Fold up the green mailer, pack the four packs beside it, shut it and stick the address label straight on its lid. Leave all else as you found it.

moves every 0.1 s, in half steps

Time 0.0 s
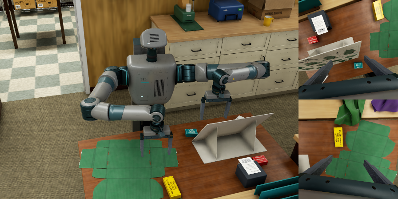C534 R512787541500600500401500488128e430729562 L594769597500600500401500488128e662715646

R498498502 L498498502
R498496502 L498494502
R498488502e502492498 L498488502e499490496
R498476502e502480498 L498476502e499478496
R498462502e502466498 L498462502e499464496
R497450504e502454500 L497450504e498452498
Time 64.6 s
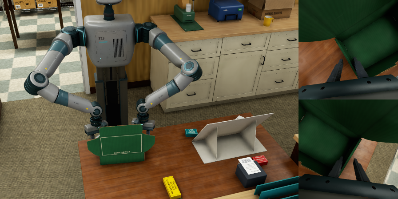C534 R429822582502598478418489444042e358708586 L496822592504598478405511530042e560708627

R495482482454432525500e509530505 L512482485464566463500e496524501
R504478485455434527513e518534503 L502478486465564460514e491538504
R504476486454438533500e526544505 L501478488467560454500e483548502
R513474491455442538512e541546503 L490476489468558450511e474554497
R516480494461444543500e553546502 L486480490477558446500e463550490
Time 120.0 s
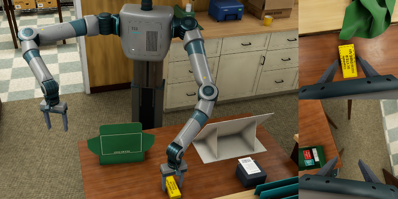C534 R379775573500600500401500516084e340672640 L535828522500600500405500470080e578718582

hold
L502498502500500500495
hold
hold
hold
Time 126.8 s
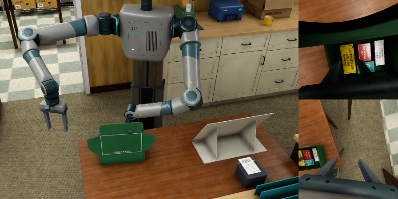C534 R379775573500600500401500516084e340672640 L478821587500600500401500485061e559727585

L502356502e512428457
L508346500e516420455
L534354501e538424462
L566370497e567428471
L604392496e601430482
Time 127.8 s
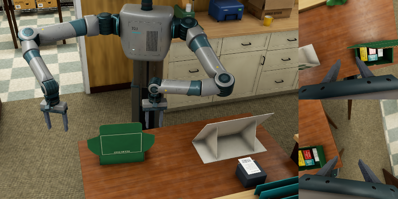C534 R379775573500600500401500516084e340672640 L512773582500600500401500486061e594699579

L617428423e609424529
L608428409e591426528
L596432402e573432525
L586436402e555446522
L569448419
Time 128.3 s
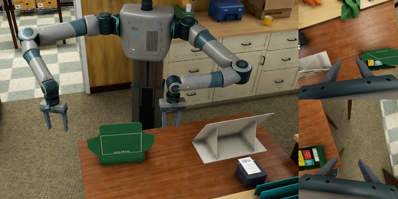C534 R379775573500600500401500516084e340672640 L531761565500600501401500486061e613685585

L552460440
L531476465
hold
hold
hold
hold
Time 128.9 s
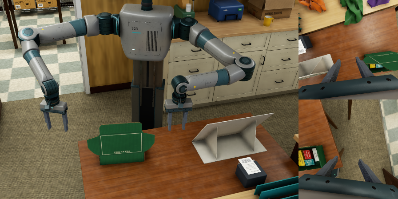C534 R379775573500600500401500516084e340672640 L538756557500600501401500486061e617681587

hold
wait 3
B499497502
B495488508
L500498504 B490476516
B486463524
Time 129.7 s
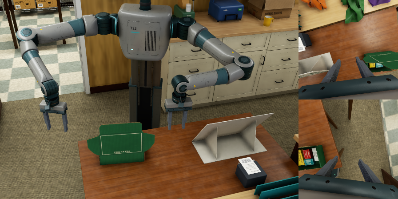C534 R378774572499600500401499513084e337672639 L537756561500600501402500482061e615681592

B482452531
B479444536
B477440539
B477439539
B478441538
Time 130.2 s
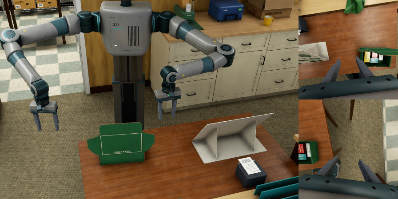C534 R366775571500600500400500500084e318672632 L525755581500600501405500470061e600681620

B481446535
B483454530
B487465523
B491478515
hold
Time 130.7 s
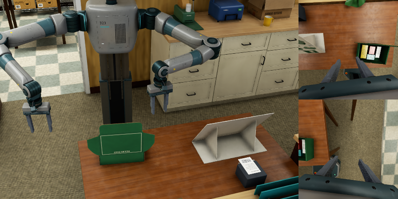C534 R359775569500600500400500492084e305672624 L516755591501600501408501462061e587681640

hold
hold
hold
hold
hold
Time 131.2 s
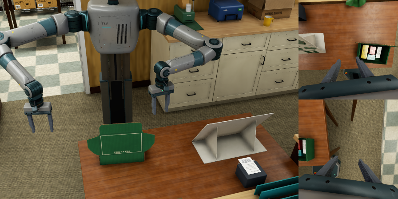C534 R360775569500600500400500491084e305672624 L517756592500600501408500462061e587681640

hold
hold
hold
hold
R502502502 L502504502
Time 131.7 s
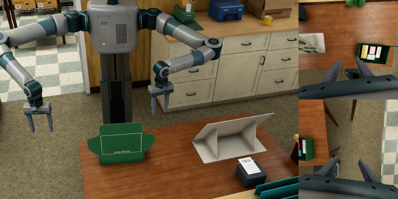C534 R360775569500600500400500491084e305672624 L517756592500600501408500462061e586681640

R499514504e503518496 L499514504e498518498
R499532504e503536496 L499532504e498536498
R500552502e503554495 L500552502e498554498
R502564502e505564495 L502564500e496564497
R502568500e506566493 L502568500e496566497
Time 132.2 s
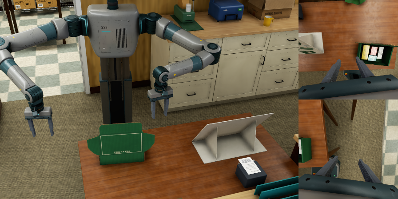C534 R359784569500600500400500491084e305679624 L517765592500600501408500462061e586688640

R502564502e505564495 L502566502e498566500
R500554502e503558495 L501556504e498558498
R500552502e503556496 L501554504e498558498
R502548502e503556496 L502550502e498554498
R502540502e502550498 L502540502e498550498
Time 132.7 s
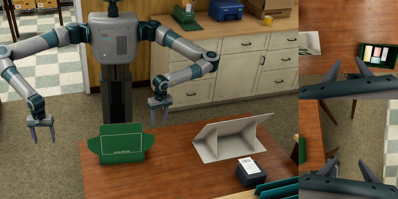C534 R359795569500600500400500491084e305691624 L517776592500600501408500462061e586701640

hold
L500508502
hold
hold
L502500502
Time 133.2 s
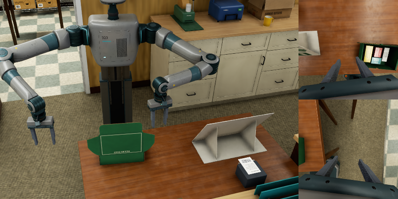C534 R359798569500600500400500491084e305695625 L517779592500600501408500462061e586705640

hold
hold
R516494499496488497500 L500500498496512501500
R534488495493474492500 L500500492493526505500
R560480488488454487500 L499500484486544507500
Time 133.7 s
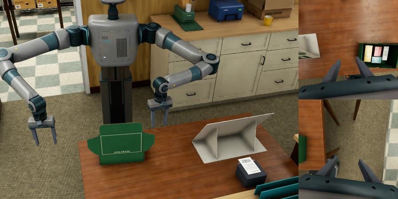C534 R362797568502600498401502483084e305695624 L517779591499600498405498470061e587705641

R581474484485438483497 L499500477483560511500
R595470483484426478500 L497502473479570514500
R602468482483420476500 L498502469477576514497
R606466481481418476495e519500477 L496502469474580515500
R606466483481418476489e524500474 L494500470475580513500e521504527
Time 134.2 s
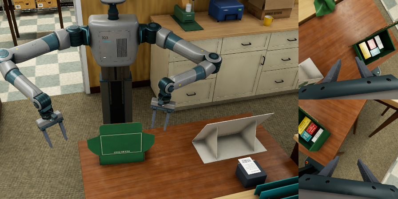C534 R382792564521598493425511434070e307695622 L516780584486598487403489522058e591706646

R606464483481418476500e527502469 L494500472474580515500e519502526
R605464485481418476494e531508468 L496500473475580513496
R605466485481418476500 L495500473476580516500
R603466487481418476495 L493500474477582514500
R601466488481422476500 L495500474474580515500
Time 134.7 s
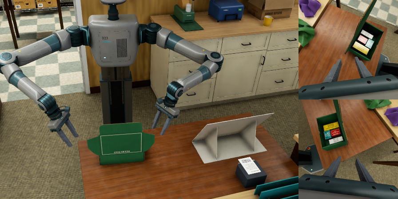C534 R404784561540592498477508403059e313697615 L515780578467593485433488573054e594707651

R592468489482426478494 L495500474474580515496
R575474491486440481500 L494500478477576514500
R556480495489454485495 L494498480477572514500
R533488499492474490500 L495498485481560510500
L496498489486544507496
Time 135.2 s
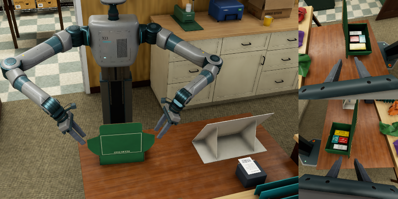C534 R417780559549587507513501401048e321701609 L514780574452587492478497597046e593711651

R504496503 L497496495491526504500
R499498504500500500500
hold
R500498502500500500497
hold
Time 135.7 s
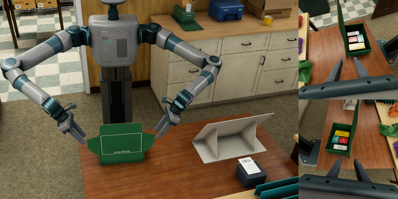C534 R417780559550586507514500401045e321701609 L514780573450587493486500599046e592712650

hold
hold
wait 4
Re508494493 L498498502
R500496502
hold
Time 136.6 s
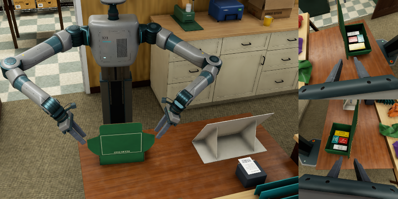C534 R417780559550586507514500401045e321700609 L514780573451587493486500599046e592712650

hold
hold
R511516504 L490516500
R522536504 L480536498
R533554507 L470552498
R536558505 L468556497e476528479
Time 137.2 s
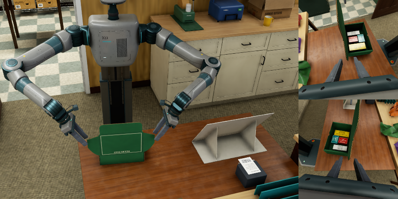C534 R420785560550586507514500401045e323703608 L511785572451587493486500599046e590715648

R532552505 L467552499e478522479
R527544506 L474546499
R517528506 L482528500
hold
hold
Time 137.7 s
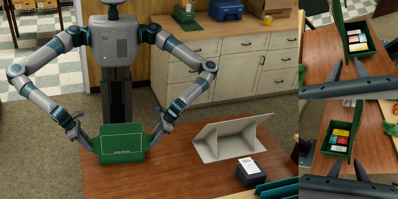C534 R425794560550586507514500401045e327707605 L506794572451587493486500599046e587718646

R500498502500500500491 L500498502500500500490
hold
hold
L500498502
R502498502500500500488 L500498502500500500488
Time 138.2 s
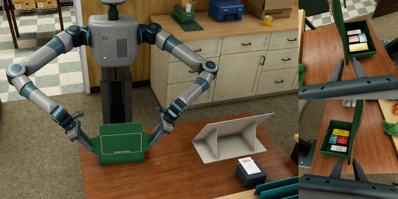C534 R425794560550586507514500401036e327708605 L506794572451587493486500599036e587719646

hold
R500498502500500500476 L500498502498500500476
R500498502
hold
L499498504500500500500
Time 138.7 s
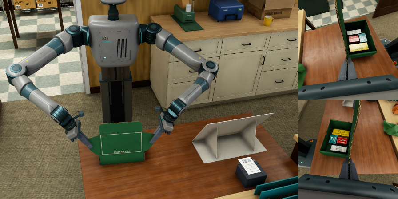C534 R425794560550586507514500401002e328708605 L506794572451587493485500599002e587719646

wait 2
R498498508498512500500 L498498508500488500500
R499498514498526500500e484486509 L495498513498472500500
R499498522498544500500 L494498521498456500500
R500500529498556500500 L490498527498444502500
R503500533498562500500e470508524 L488500530496438501500
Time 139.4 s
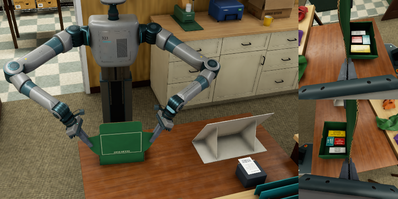C534 R425794563550586496494499400002e323705608 L505794574453587482465501594002e591718651

R507500534496564499500e471540531 L486500530496436501500
R511502535496566497500e478582538 L482502529496434501500
R512502533495570497500e493598535 L480502528493430503500
R516504532495572495500e507598526 L476504528493428503500
R518504530493574494500 L474504525491428504500
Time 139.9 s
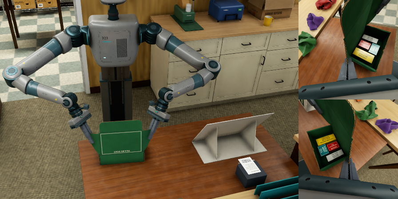C534 R426794569543585469448495415002e318718616 L502794580468585458425505566002e593724657

R521506529491574492500 L473506523489428506500
R523506527490574490500 L471506521486428507500
R525508526488572489500 L470506518484428507500
R525508526486572487500 L468508518484428509500
R525512526483568484500e591606505 L468510516480430510500
